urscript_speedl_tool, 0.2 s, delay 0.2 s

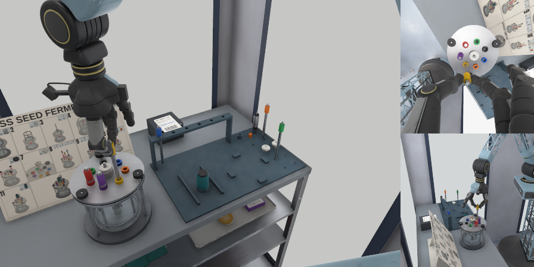R -219 389 512, -1 100 5, 1 -5 100, 12, tips 0 -19 175, 30 95 177, 0 16 178, -30 94 176. Camera 690, -1 58 82, 100 1 0

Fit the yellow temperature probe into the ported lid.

speedl(in_tool([-0.003, -0.006, 0.119, 0.00, 0.00, 0.00]), a=5)
rq_move(255)
set_thumb([0.000, 0.000, 0.000])
set_index([0.000, 0.000, 0.000])
set_middle([0.000, 0.000, 0.000])
set_ring([0.000, 0.000, 0.000])
